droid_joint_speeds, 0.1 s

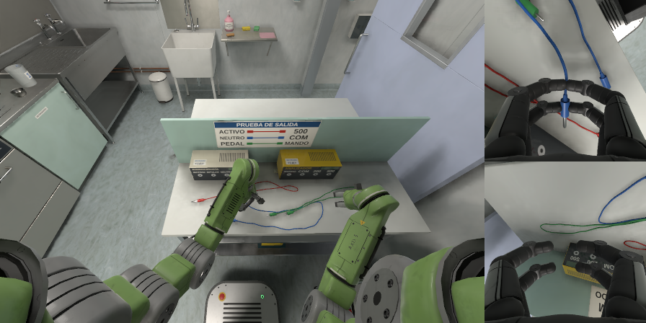R joints 33 -28 39 107 148 102 25, 433 -426 158, 47 -31 -82, 8 95 -32, 30, tips 19 -23 131, 18 23 131, -18 23 131, -18 -23 131. L joints -29 10 15 81 130 135 117, 462 -13 50, 0 0 -100, -74 67 0, 0, tips 18 6 130, 18 -5 131, -18 -11 128, -18 12 128. Torso joints 847. Base. Head 0 52. Camera 108 -2 807, 61 0 -79, 0 -100 0

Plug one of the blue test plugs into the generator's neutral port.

[0.00, 0.00, 0.00, 0.00, 0.00, 0.00, 0.00, 0.76, 0.000, 0.000, 0.000, 0.000, 0.000, 0.000, 0.000, 0.000, 0.000, 0.000, 0.000, 0.000, 0.18, -0.06, 0.10, -0.04, -0.01, 0.02, -0.84, 1.00, 0.000, 0.000, 0.000, 0.000, 0.000, 0.000, 0.000, 0.000, 0.000, 0.000, 0.000, 0.000, 0.000, 0.000, 0.000, 0.00, 0.00, 0.00]
